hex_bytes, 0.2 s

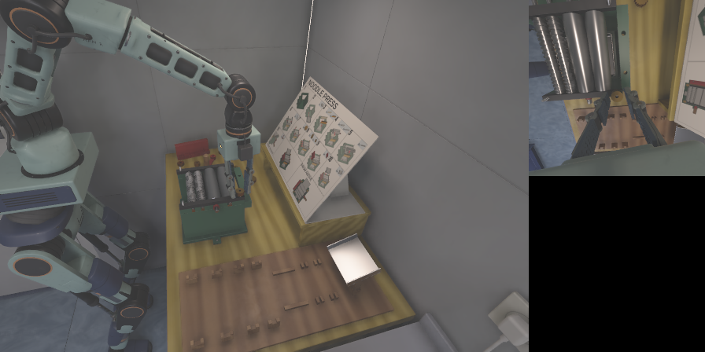R -49 523 607, 0 100 0, 90 0 44, 33. Base. Camera 700, 3 62 79, 100 -4 0

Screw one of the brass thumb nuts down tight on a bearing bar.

7FF7FE7FC7F37FF6D3E8C800800800
